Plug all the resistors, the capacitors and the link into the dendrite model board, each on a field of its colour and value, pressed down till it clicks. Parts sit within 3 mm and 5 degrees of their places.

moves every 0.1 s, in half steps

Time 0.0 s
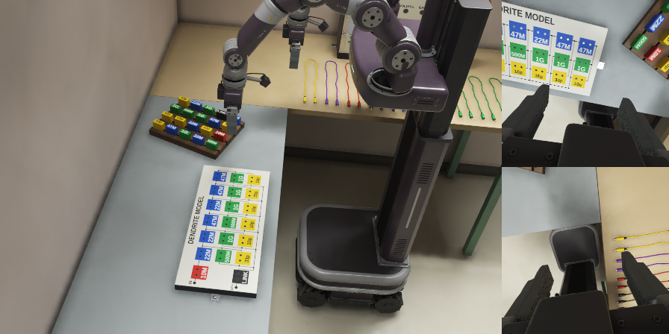C543 R547758666499600500507500600094e580640671 L498759577501600500507500600094e544651579

R502498500 L502498500
B501501503
B504503510
B507506519
B511509529
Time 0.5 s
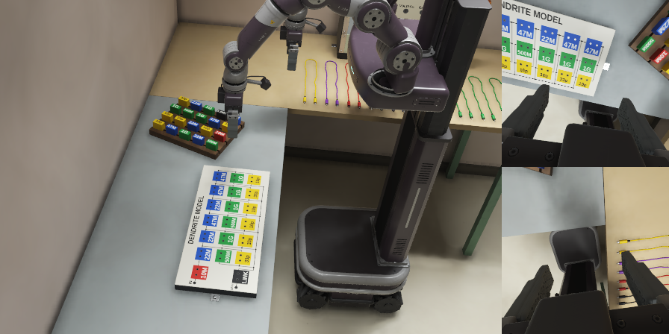C543 R544758662499600500503500600094e577640668 L498759571501600500503500600094e544651575

B514512538
B518515547
B520517555
B523519562
B524521568
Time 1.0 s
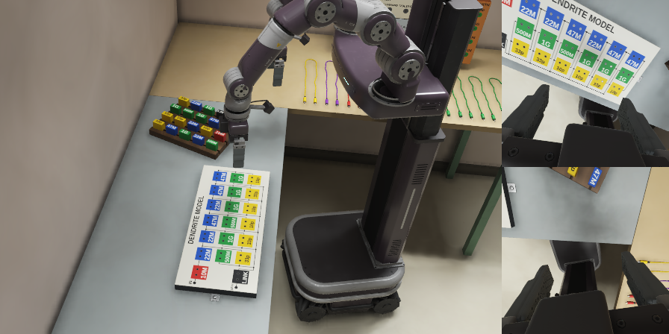C543 R527758636499600500483500599094e560640651 L501759537501600500483500599094e545651553

B526524573
B528525577
B529525579
B529526582
B529526581
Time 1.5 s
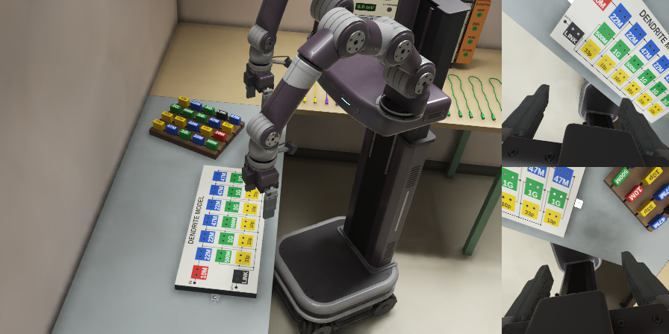C543 R514758593500600500455500589094e542640617 L518759491501600501455500589094e555651520

B529526580
B527525577
B526524575
B525522570
B523520563
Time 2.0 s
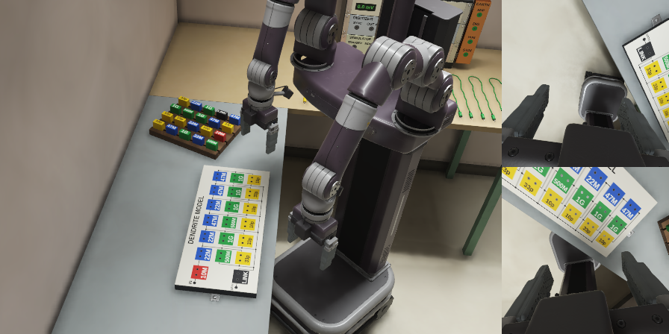C543 R514758550499600500432500573094e534640581 L546759453501600501432500574094e575651491

B521518557
B518516550
B515513542
B512510532
B509507523
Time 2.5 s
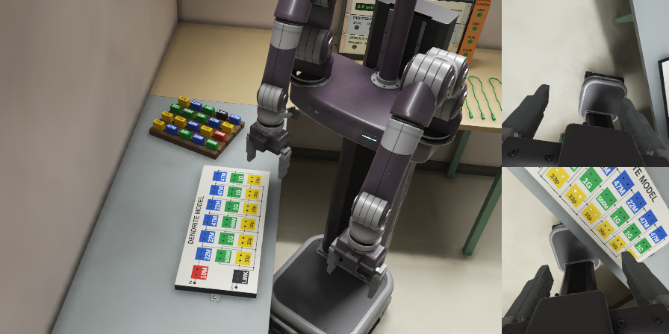C543 R520758526499600500421500562094e534640558 L566759436500600501421499562094e590651476

B505504513
hold
hold
B500500500
E488501
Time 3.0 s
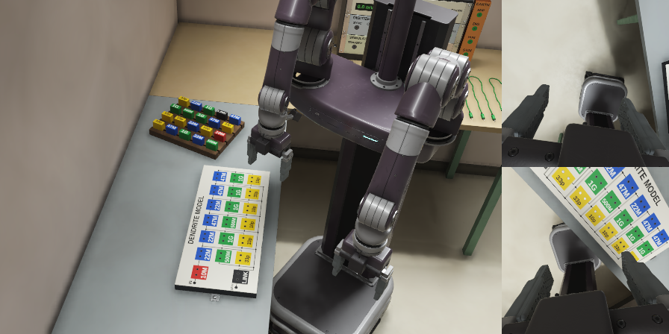C543 R520758525500600499420500560094e535640555 L568759435500600501420500561094e592651475

E464502
E432503
E400505
E373506
E355508
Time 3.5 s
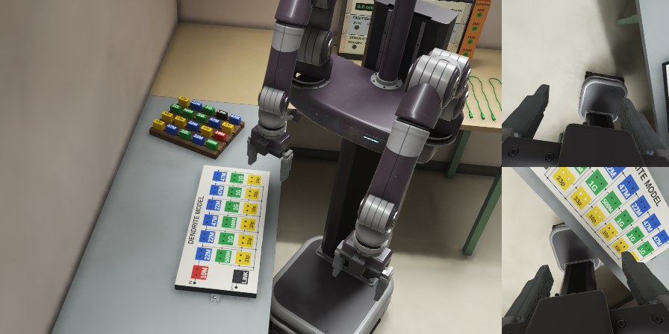C543 R520758524500600500420500560094e535640554 L568759434500600501420500561094e592651474

E349508
E355508
E372506
E398505
E433503
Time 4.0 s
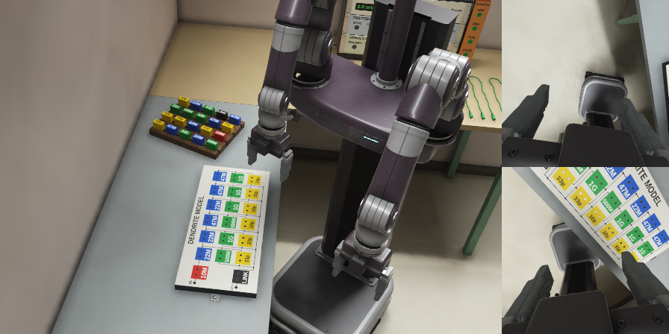C543 R520758524500600500420500560094e535640554 L568759434500600501420500561094e592651474

hold
hold
hold
hold
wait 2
R501498506500502500500
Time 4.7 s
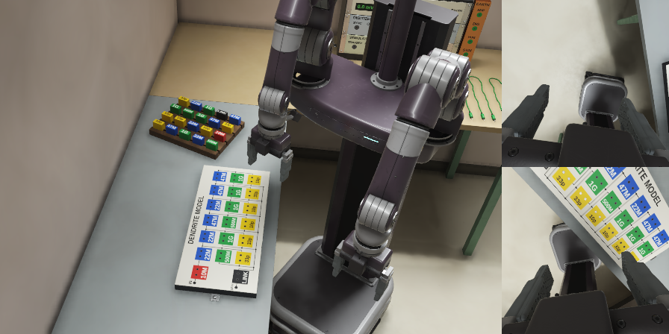C543 R520758524500600500420500561094e535640554 L568759434500600501420500561094e592651474

R494500523500508500500
R488502545500516500500
R478504572500526500500e482486522 Le500504500
R472506593500534500500e470482521 Le500506500
R469506603500538500500e469486533
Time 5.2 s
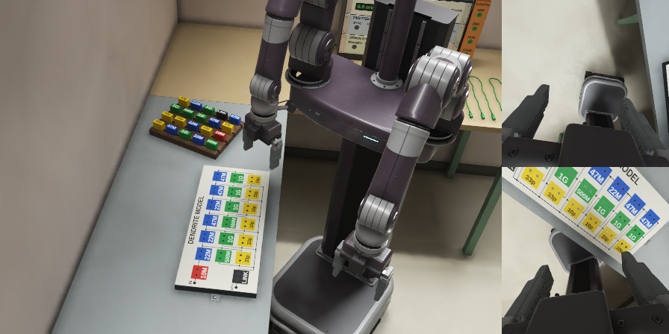C543 R515759541500600499436501576094e530637559 L568759434500600501420500561094e592651475

R471506601502538502500e467492537 Le500502500
R481504576502530502500e476494528
R491500535
hold
hold
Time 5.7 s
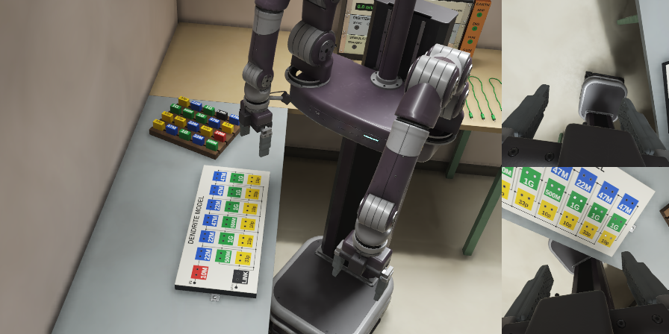C543 R512760554500600499449500586094e526636566 L568759434501600501420500561094e592651475

hold
hold
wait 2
R502498502
hold
hold
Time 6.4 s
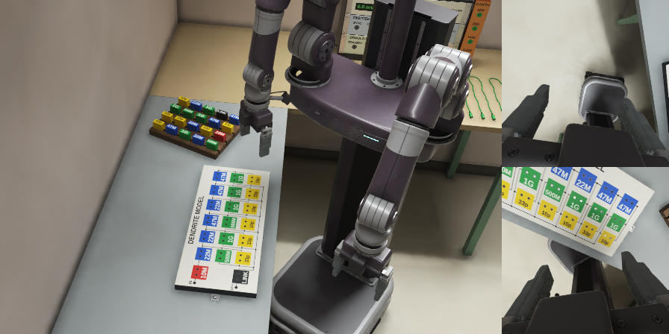C543 R512760554499600500449500586094e526636566 L568759434501600501420500561094e592651475

R483502512500506500500
R462504522500514500500
R441508540500524500500
R429510557500532500500
R427512575500536500500
